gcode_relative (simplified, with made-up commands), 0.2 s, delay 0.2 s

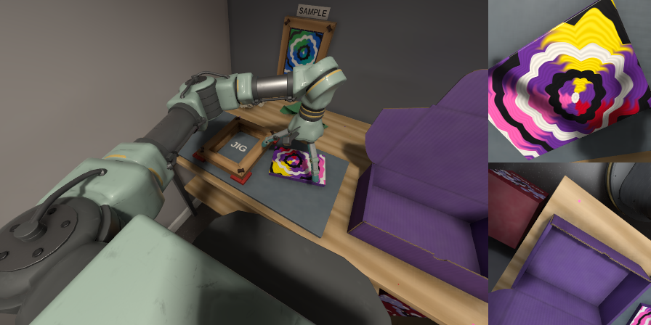R 319 -403 293, 0 0 -100, 0 100 0, 142, tips 0 -82 147, 71 41 147, -71 41 147. L 508 68 70, 0 -1 -100, -22 98 0, 142, tips 0 109 127, 95 -55 129, -96 -55 129. Base. Head 29 50. Camera 92 35 490, 56 31 -77, 48 -88 0

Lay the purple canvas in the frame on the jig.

T2 G91 G1 X-0.2 Y-0.3 Z-9.7
T2 M100 (thumb) 0.0 -7.6 6.6
T2 M100 (index) -8.4 5.0 6.3
T2 M100 (middle) 8.1 4.6 6.3
